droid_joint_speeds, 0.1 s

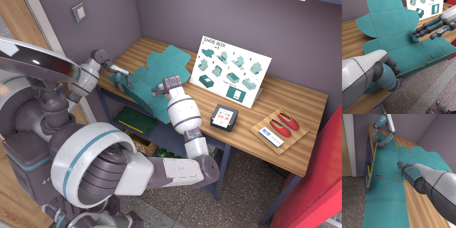R joints 55 22 -50 104 45 -76 2, 640 66 902, -3 -4 -100, 58 81 -5, 36, tips 73 128 92, 37 178 120, 7 191 125. L joints 29 30 8 101 59 -100 5, 584 352 892, -40 -37 -84, -91 27 32, 0, tips 24 -49 151, 29 -67 152, 6 -70 152. Torso joints 524. Base. Camera -82 -587 1953, 49 42 -77, 60 -80 -6

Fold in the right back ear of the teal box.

[0.03, 0.33, 0.17, -0.12, 0.77, 0.25, -0.90, 0.70, 0.000, 0.000, 0.000, 0.000, 0.000, 0.000, 0.000, 0.000, 0.000, 0.00, 0.00, 0.01, -0.02, 0.01, 0.00, -0.01, 1.00, 0.000, 0.000, 0.000, 0.000, 0.000, 0.000, 0.000, 0.000, 0.000, 0.000, 0.000, 0.000, 0.00]
